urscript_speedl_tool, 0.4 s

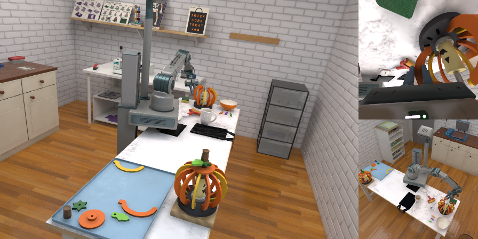R 193 618 2115, 29 77 -57, 92 -6 38, 19. Base. Camera 738, 4 38 92, 99 -11 0

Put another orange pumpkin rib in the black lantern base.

speedl(in_tool([0.007, 0.002, 0.012, 0.00, 0.00, 0.00]), a=5)
rq_move(255)
set_base([0.000, 0.000, 0.000])
